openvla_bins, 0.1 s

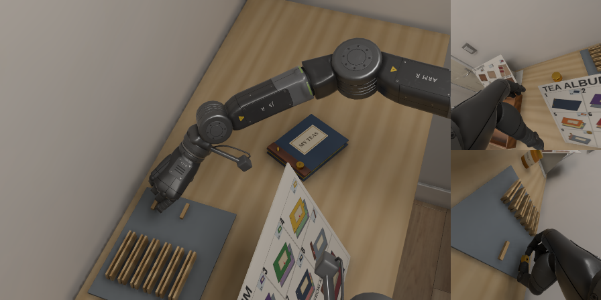R -129 106 1310, -35 42 84, -48 69 -54, 5, tips 18 32 106, 18 61 108, 6 45 64, -10 42 57, -22 41 51. L 50 317 769, 3 63 78, 99 -12 6, 96, tips 15 12 123, 21 -106 124, 4 -106 125, -13 -107 122, -28 -104 102. Base. Camera 1116, -2 -63 -78

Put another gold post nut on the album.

144 118 130 128 116 113 0 128 128 128 128 128 128 128 128 128 128 128 128 128 128 128 128 128 128 128 128 128 255 128 128 128 128 128 128 128 128 128 128 128 128 128 128 128 128 128 128
